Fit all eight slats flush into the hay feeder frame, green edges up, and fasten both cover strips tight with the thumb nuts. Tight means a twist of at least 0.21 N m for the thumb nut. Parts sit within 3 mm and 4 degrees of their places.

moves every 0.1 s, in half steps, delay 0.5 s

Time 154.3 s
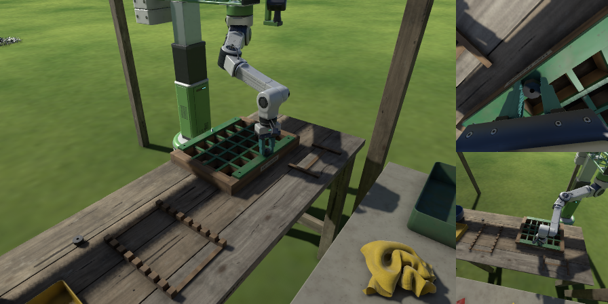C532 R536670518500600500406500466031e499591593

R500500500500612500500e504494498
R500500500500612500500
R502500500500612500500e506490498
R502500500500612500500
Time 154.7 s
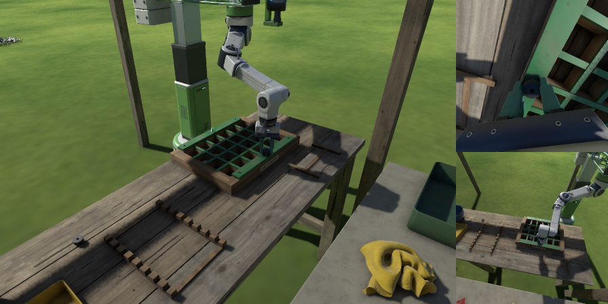C532 R536670518500600500403500523031e499591593

R502500500500612500500
R502500498500612500500e506496498
R502500498500610500500
R502500498500610500500e506492500
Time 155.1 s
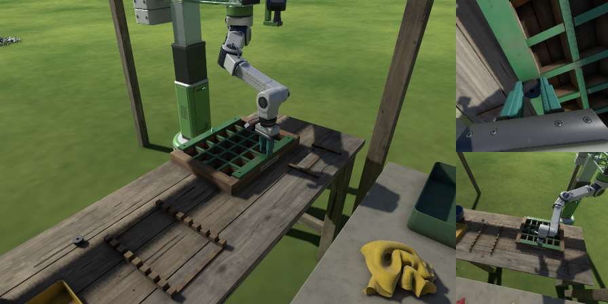C532 R536670518500600500449500586031e499590593

R502500498500612500500
R502500498500612500500e508494499
R502500498500612500500
R502500496498612500500e506492498
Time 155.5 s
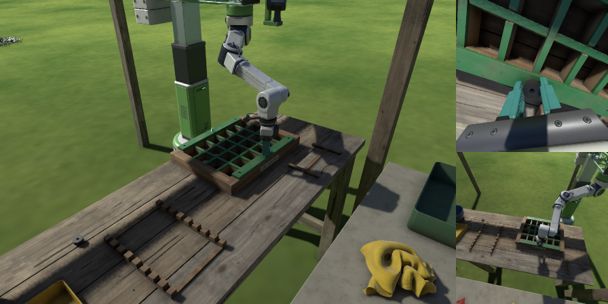C532 R536670518500600500527500596031e500588593

R500500496498612500500
R500500496498610500500e508486499
R500500496498610500500
R500500496500612500500
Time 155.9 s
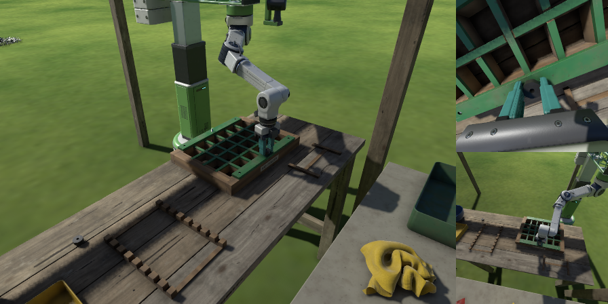C532 R536670518500600501592500539031e501587593

R500500496500612500500e508492499
R498500496498612502500
R498500498500612502500
R498500498500612502500
